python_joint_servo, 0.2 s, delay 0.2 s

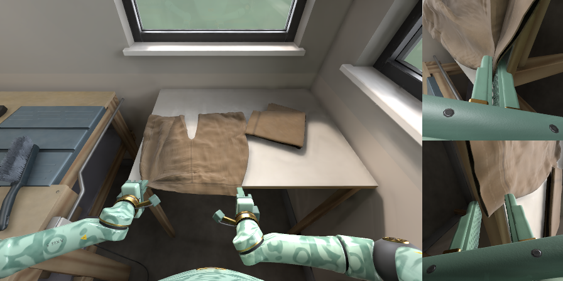R joints 26 30 -88 106 -7 -93 34, 382 -105 10, 86 -2 -51, 51 0 86, 30. L joints 20 53 -70 113 -8 -66 20, 417 249 25, 83 0 -56, -56 2 -83, 4. Torso joints 480. Base. Head 0 48. Camera 107 0 616, 67 0 -74, 0 -100 0
right.servo_j([0.457, 0.526, -1.529, 1.847, -0.127, -1.625, 0.598])
right.gripper.move(0.030)
left.servo_j([0.350, 0.924, -1.228, 1.966, -0.144, -1.146, 0.341])
left.gripper.move(0.004)
torso.move(0.480)
base.move(0.000, 0.000, 0.000)
head.move(0.000, 0.837)

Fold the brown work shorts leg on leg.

right.servo_j([0.372, 0.548, -1.380, 1.986, 0.009, -1.767, 0.695])
left.servo_j([0.384, 0.932, -1.229, 1.985, -0.014, -1.159, 0.276])
left.gripper.move(0.000)
head.move(0.000, 0.836)
